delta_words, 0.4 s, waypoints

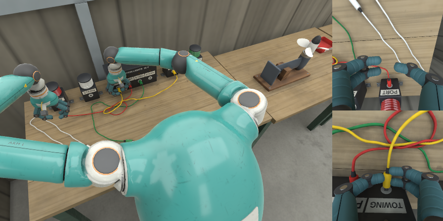R -221 764 716, -3 100 2, -86 -1 -52, 7, tips 0 -13 129, 12 10 131, -12 11 131. L -438 684 494, 0 100 1, -95 0 -31, 22, tips 0 20 130, 12 -19 130, -12 -19 131. Base. Camera 1614, 2 79 62, 100 -2 0

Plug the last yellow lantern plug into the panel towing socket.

R left 5 up 2 away 9 tipaway 0 close 7t500515491i500486491m500486493 L right 0 open 1t500500500i500500500m500500500 B500500500
